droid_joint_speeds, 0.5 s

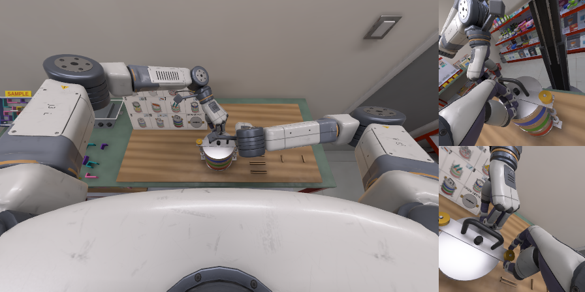R joints 63 34 -95 133 24 -100 103, 397 -77 193, 0 0 -100, 99 -11 0, 13, tips 14 27 124, 17 65 126, 6 45 63, -10 43 56, -22 42 51. L joints 83 19 -111 75 140 -72 -95, 444 18 184, -21 -1 -98, 69 70 -16, 0, tips 16 -47 121, 23 -54 124, 5 -51 121, -10 -43 56, -22 -41 51. Torso joints 877. Base. Head 0 63. Camera 109 0 719, 46 0 -89, 0 -100 0

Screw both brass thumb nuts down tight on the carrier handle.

[0.13, 0.23, -0.11, 0.06, -0.01, 0.56, -0.50, 0.77, -0.002, -0.011, 0.000, -0.004, 0.013, 0.000, 0.000, -0.003, 0.021, 0.000, -0.004, 0.014, 0.001, -0.004, 0.013, 0.00, 0.00, 0.00, 0.00, 0.00, 0.00, 0.00, 1.00, 0.000, 0.000, 0.000, 0.000, 0.000, 0.000, 0.000, 0.000, 0.000, 0.000, 0.000, 0.000, 0.000, 0.000, 0.000, 0.000, 0.000, 0.000, 0.000, 0.00, 0.00]
